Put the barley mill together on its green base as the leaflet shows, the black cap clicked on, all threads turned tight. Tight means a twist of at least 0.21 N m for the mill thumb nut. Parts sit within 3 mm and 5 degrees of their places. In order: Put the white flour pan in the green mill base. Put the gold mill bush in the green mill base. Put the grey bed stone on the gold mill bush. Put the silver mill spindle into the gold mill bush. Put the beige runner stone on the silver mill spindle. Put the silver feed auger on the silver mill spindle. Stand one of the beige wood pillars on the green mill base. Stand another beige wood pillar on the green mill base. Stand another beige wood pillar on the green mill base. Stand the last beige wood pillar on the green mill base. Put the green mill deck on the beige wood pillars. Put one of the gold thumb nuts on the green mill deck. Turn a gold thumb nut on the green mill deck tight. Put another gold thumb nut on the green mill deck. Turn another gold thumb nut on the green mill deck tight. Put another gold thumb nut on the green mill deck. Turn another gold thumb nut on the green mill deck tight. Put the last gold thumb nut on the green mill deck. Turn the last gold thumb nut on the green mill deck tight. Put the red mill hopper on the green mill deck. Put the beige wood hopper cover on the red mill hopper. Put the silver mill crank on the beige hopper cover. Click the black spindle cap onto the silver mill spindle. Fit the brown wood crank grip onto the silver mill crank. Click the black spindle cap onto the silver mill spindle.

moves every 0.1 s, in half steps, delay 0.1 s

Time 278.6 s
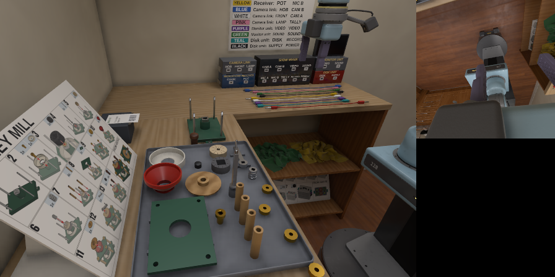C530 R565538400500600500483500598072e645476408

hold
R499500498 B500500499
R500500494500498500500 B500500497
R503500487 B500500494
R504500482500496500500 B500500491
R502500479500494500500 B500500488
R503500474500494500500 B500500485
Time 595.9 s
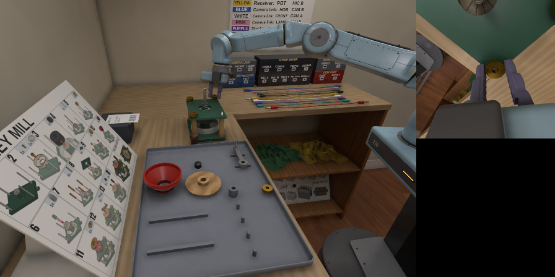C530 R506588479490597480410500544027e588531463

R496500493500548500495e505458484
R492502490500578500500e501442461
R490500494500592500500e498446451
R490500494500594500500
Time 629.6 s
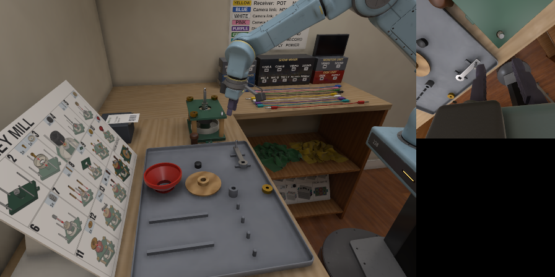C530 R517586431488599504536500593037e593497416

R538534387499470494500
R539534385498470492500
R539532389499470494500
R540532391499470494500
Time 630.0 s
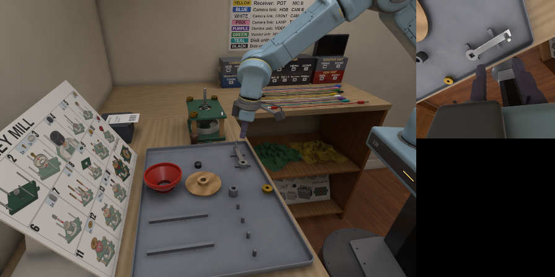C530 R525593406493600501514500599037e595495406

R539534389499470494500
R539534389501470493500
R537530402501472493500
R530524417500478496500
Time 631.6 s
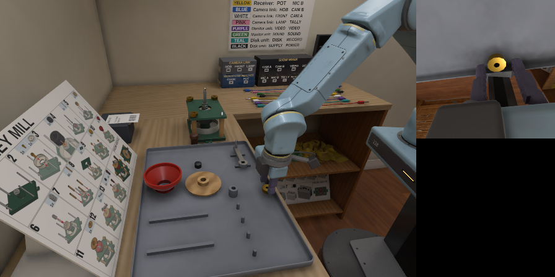C530 R539611369501600500478500597037e594503387

R501510502
hold
R500500500
R500500500500500500486
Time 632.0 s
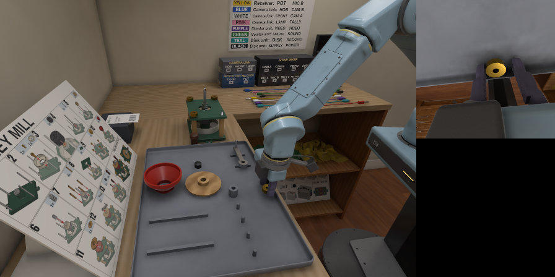C530 R539613369500600500478500597037e593504387

hold
R500500500
hold
hold
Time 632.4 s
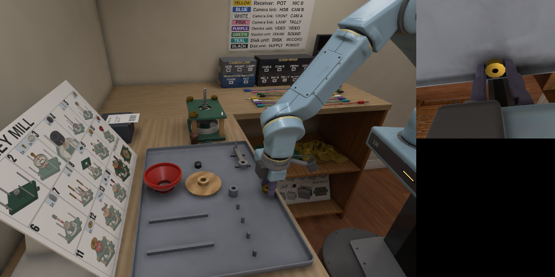C530 R539613369500600500478500597027e593504387

hold
R500488500500500500495
R499474503
R495460516500490500500
R488456532500476500500
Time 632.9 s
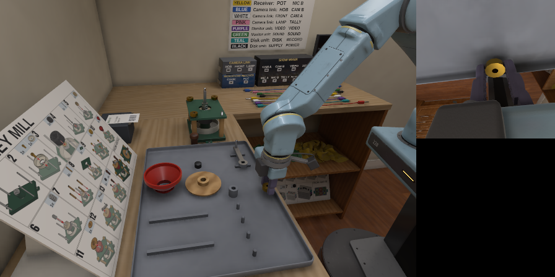C530 R539610369501600500478500597027e594503388

R481458556500456500500
R474464576500438500500
R469466588499430498500
R468464595500426500500
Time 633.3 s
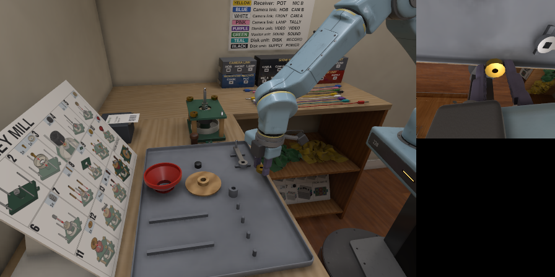C530 R535602380500600500449500586027e594498399

R466464596500424500500
R468464595500424500500
R466464596500422500500
R466464596498422501500
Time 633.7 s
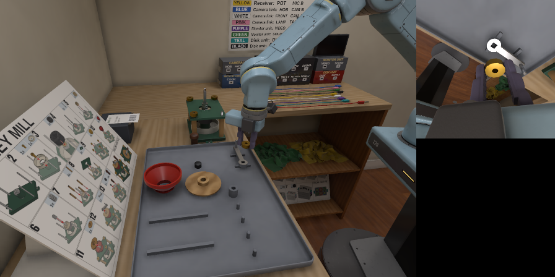C530 R528594401501600500411500546027e593497416

R468466595498424501500
R466466596500424500500
R469466593500426500500
R470466590500428500500
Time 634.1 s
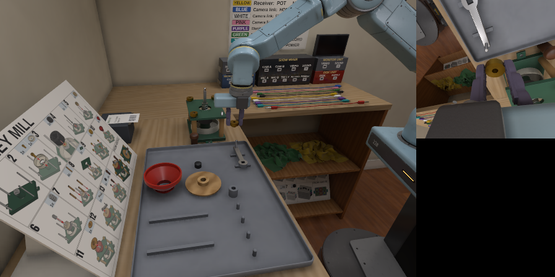C530 R521586422500600500401500489027e593499433

R471466587500430500500
R472472582500434500500
R479488564500448500500
R486508544500462500500
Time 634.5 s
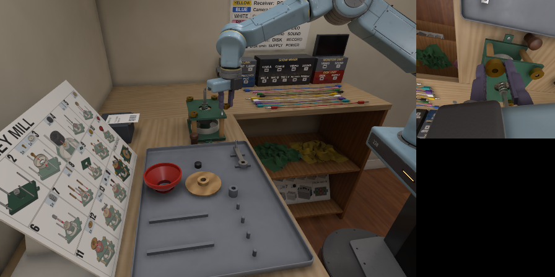C530 R514579440500600500419500441027e592504444

R490520524500478500500
R495526507
R498518501
hold
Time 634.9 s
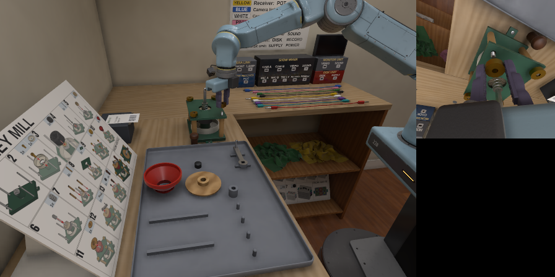C530 R512582447500600500431500427027e590509447

hold
hold
R500504500
R502510499501502502500
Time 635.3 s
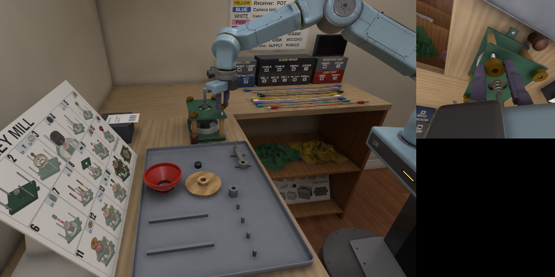C530 R512583447500600500431500428027e590509447

R502512499501516502500
R503506496500532500500
R503506496500538500500
R503506496500540500500
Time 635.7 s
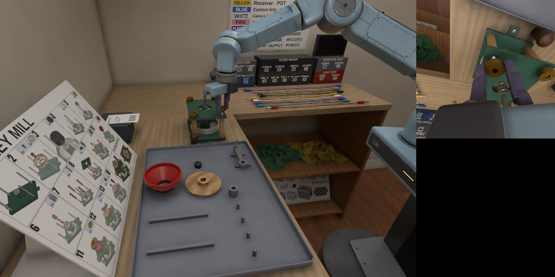C530 R512585446500600500423500436027e590509447

R503508496500540500500
R502510495500538500500
R502510495500538500500
R503508496500536500500
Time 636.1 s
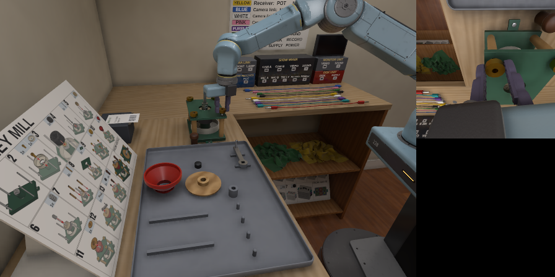C530 R513587445500600500406500465027e590509445

R501504497500524500500
hold
hold
R500502496500542500500
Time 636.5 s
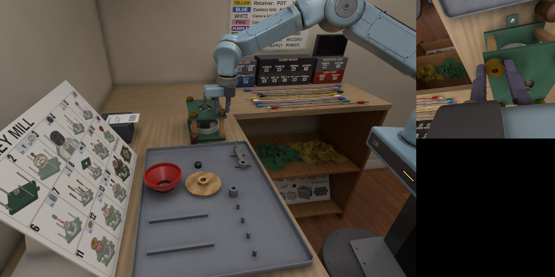C530 R513588445500600500402500479027e589509444

R500502491500588500500
R498502488500606500500
R496502489500610500500
R494502490500610500500
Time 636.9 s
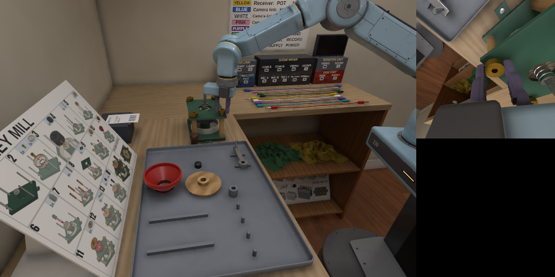C530 R513588443500600500405500531026e589508440

R492502490500612500500
R489502492500612500500
R488502495500614500500
R487502498500616500500
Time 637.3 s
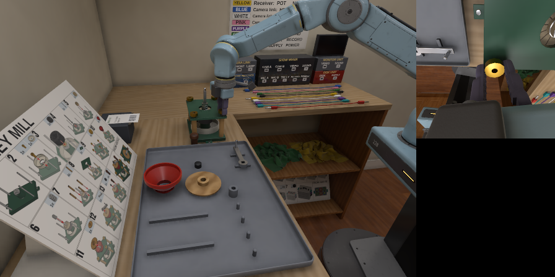C530 R511588441500600500469500595025e587509433

R487502501499616498500
R488502502499616498500
R488502507500616500500
R489502509500618500500
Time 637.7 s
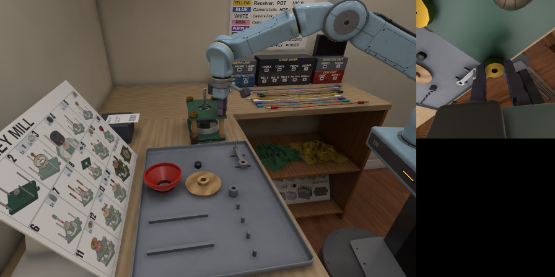C530 R508588442501600500552500585025e584512427

R492502511500618500500
R495502512500618500500
R498502513500616500500
R501502513500618500500
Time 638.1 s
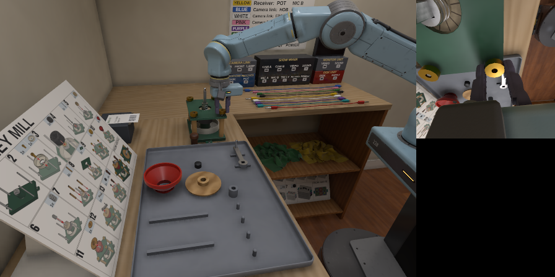C530 R507588444501600499599500513025e582516423

R503502514500616500500
R507502512500618500500
R509500511500616500500
R511500508500614500500
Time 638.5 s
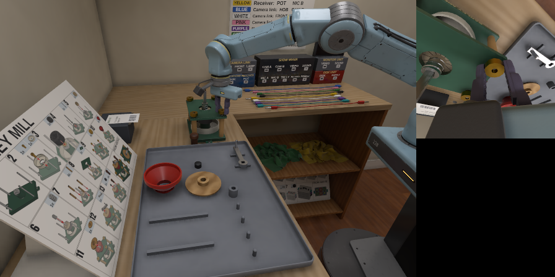C530 R507588446500600499580499441025e581518420

R513500507500614500500
R514500504500616500500
R514500501500618500500
R515500498500618500500
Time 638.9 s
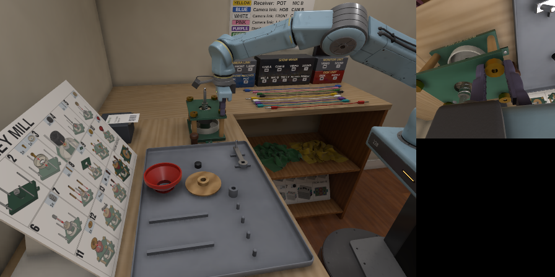C530 R510588448499600499496499400025e581518414

R513500495500616500514
R509500495499584498500
R505500497499540498500
R502502499500510500500
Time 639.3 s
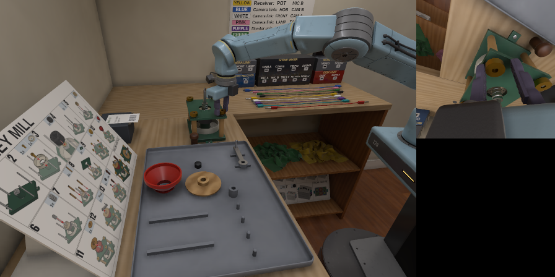C530 R512588447500600499432499427040e581521407

hold
hold
R498500501500490500500
R497500506500452500500
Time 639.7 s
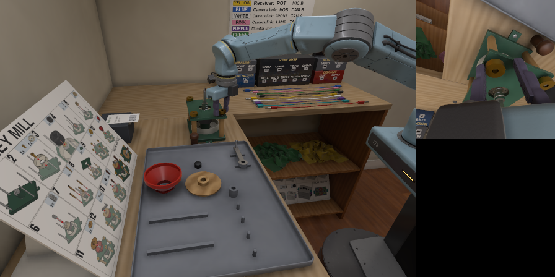C530 R512588447500600499430499428040e581521406

R493500513501412497500
R489500513502392499500
R485498506500390500500
R484498500500388500500
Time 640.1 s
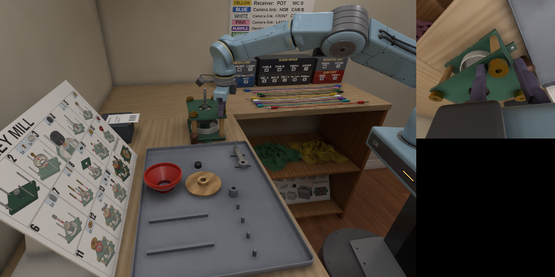C530 R510588449500600500489500401040e581519412

R483500498500390500500
R484500493499388498500
R487500489499388498500
R489500488500390500500
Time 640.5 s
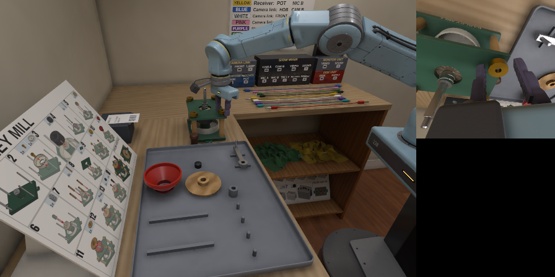C530 R507588448501600500566499425040e581519419

R491500484500388500500
R495500482500390500500
R499500482500388500500
R503500485499388498500
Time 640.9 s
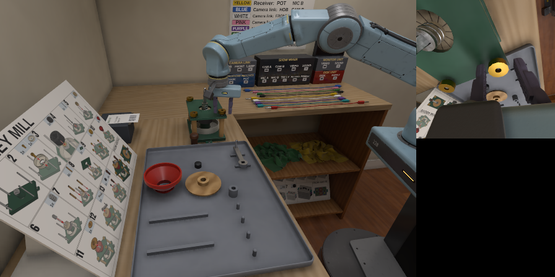C530 R505588444500600500600500499040e581518423

R505500484499390498500
R508500486500388500500
R513500486500390500500
R515500490500388500500
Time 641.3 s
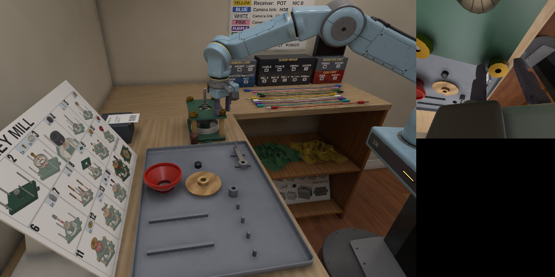C530 R507588441500600500567500574040e583515425

R515500494500390500500
R517498497500388500500
R518500499500388500500
R516500505500390500500
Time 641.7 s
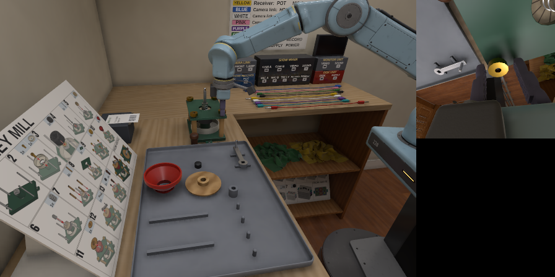C530 R510588440501600500500500600040e586510430

R516500507500390500500
R513500511500390500500
R511500512500390500500
R508500514500390500500
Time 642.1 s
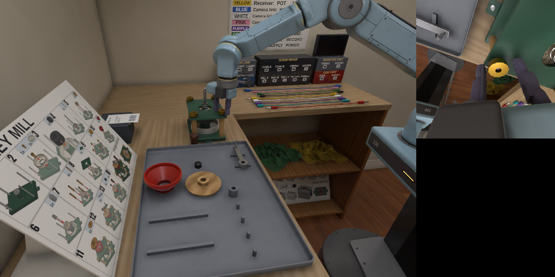C530 R513588442500600500420500560040e588507436

R504500516500392500500
R502500517499398498500
R500500516499400498500
R493500513498398501500e503518539
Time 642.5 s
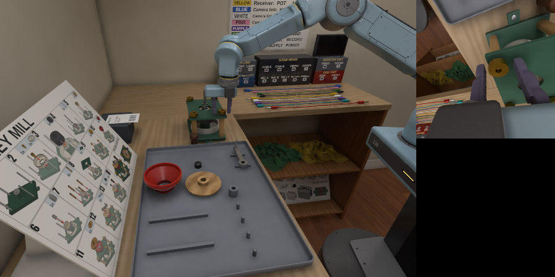C530 R514588445501600500401501484040e590508443

R489502509498394501484e500534553
R489502509500422500500e499534544
R493500504500468500500e498518522
R499498498500492500500
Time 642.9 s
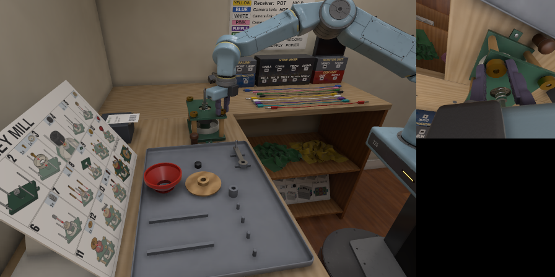C530 R512588447500600500431500428027e590513452

hold
hold
R504500495500546500495e497482470
R506500490500590500500e495468441
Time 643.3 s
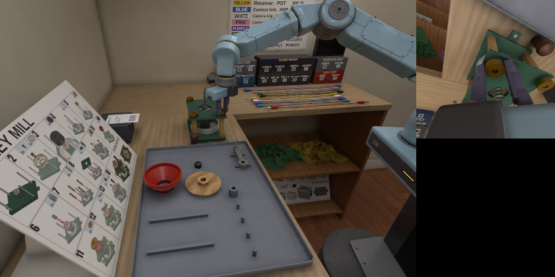C530 R512588447500600500431500427027e590514453

R505498488500604500500e496472443
R503498489500606500500e496484459
R500498488500608500500
R498498488500608500500
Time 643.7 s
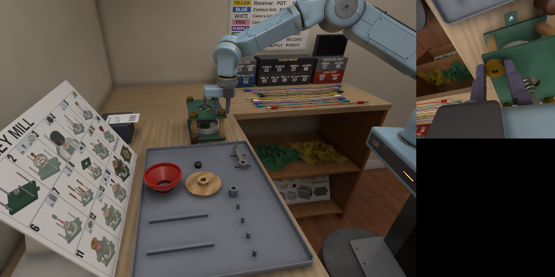C530 R513588444500600500400500500026e589509443

R496498489502610499500
R494498490502610499500
R491498491500610500500
R489498492500612500500
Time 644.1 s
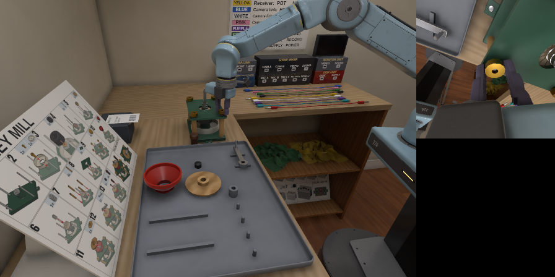C530 R512588442501600500432500574026e588508436

R488498495500612500500
R487498498500610500500
R487498501500610500500
R489498504500610500500
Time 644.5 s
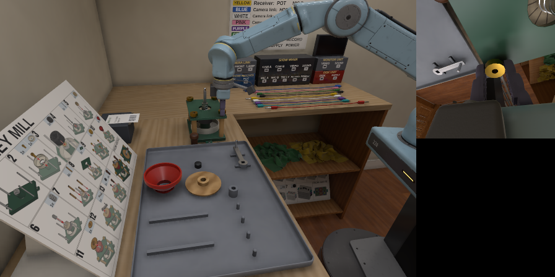C530 R510588441501600499510501600026e585511430

R490498506502610499500
R490498508502612499500
R492498511501612502500
R495498512500612500500
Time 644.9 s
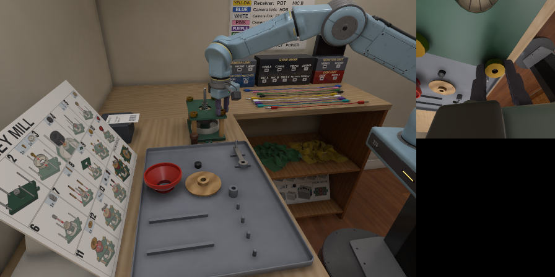C530 R507589442501600499580500559026e583514425

R498500513500610500500
R501500513502612499500
R502500512502612499500
R504500511500612500500
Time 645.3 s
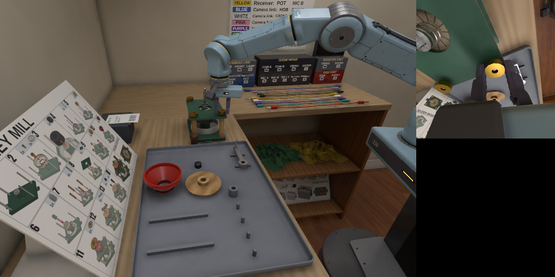C530 R507589445500600500600500490026e582517421

R508500510500612500500
R509500509500612500500
R511500508500610500500
R512500505500610500500
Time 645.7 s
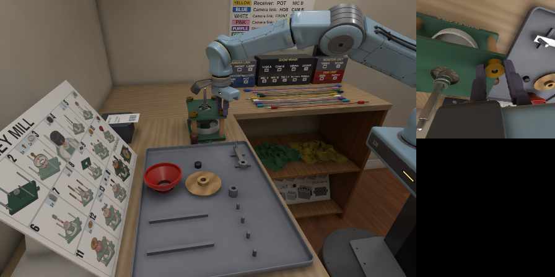C530 R508589447501600500559499419026e581519417

R513500502500612500500
R513500499500612500500
R512500498500610500500
R513500495502612499514
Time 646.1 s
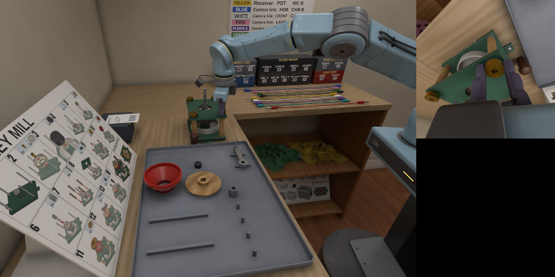C530 R511589447500600499470499405025e581520411

R509498495502578499500
R503500498500532500500
R500500500
hold
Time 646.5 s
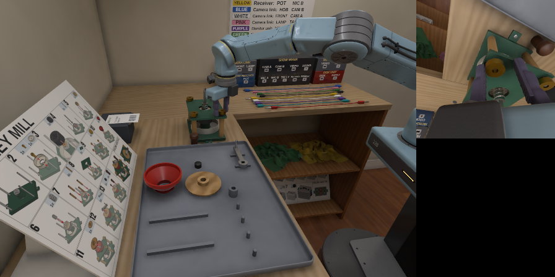C530 R512589447500600499430500428040e580522406

hold
R497500506500454500500
R493500513500408500500
R489500513500390500500
R485500506500390500500
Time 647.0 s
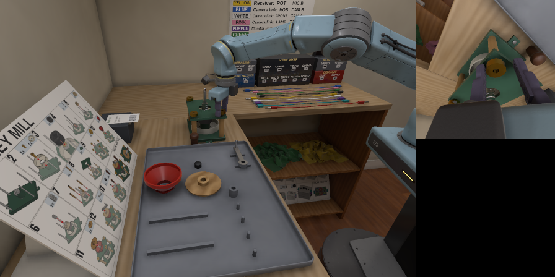C530 R511589448500600499459500409040e581520410

R484498500500390500500
R485500497500390500500
R484500493500388500500
R485500490500388500500
